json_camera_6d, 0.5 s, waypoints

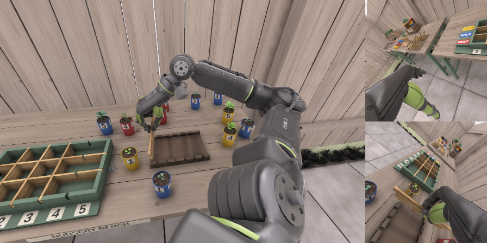R -102 21 541, -1 79 61, -99 9 -13, 1, tips 16 41 124, 21 57 125, 4 56 125, -10 40 66, -22 39 60. L -538 284 39, 0 78 62, 90 27 -35, 96, tips 15 12 123, 21 -106 124, 4 -106 125, -13 -107 122, -28 -104 102. Base. Head -59 38. Camera 1287, 0 -79 -61
{"right": {"position": [-0.102, 0.021, 0.541], "rotation": [0.164, 0.607, -0.778, -0.986, 0.095, -0.135], "gripper": 0.001, "thumb": [0.016, 0.041, 0.124], "index": [0.021, 0.057, 0.125], "middle": [0.004, 0.056, 0.125], "ring": [-0.010, 0.040, 0.066], "little": [-0.022, 0.039, 0.060]}, "left": {"position": [-0.538, 0.284, 0.039], "rotation": [0.441, -0.556, 0.705, 0.897, 0.275, -0.345], "gripper": 0.096, "thumb": [0.015, 0.012, 0.123], "index": [0.021, -0.106, 0.124], "middle": [0.004, -0.106, 0.125], "ring": [-0.013, -0.107, 0.122], "little": [-0.028, -0.104, 0.102]}, "base": [0.000, 0.000, 0.000], "head": [-1.025, 0.659]}

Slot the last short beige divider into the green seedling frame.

{"right": {"position": [-0.249, 0.042, 0.481], "rotation": [0.110, 0.610, -0.785, -0.993, 0.036, -0.111], "gripper": 0.000, "thumb": [0.017, 0.058, 0.117], "index": [0.020, 0.049, 0.122], "middle": [0.005, 0.048, 0.121], "ring": [-0.010, 0.040, 0.067], "little": [-0.020, 0.039, 0.060]}, "left": {"position": [-0.539, 0.285, 0.039], "rotation": [0.441, -0.556, 0.705, 0.897, 0.275, -0.345], "gripper": 0.096, "thumb": [0.015, 0.012, 0.123], "index": [0.021, -0.106, 0.124], "middle": [0.004, -0.106, 0.125], "ring": [-0.013, -0.107, 0.122], "little": [-0.028, -0.104, 0.102]}, "base": [0.000, 0.000, 0.000], "head": [-1.025, 0.659]}
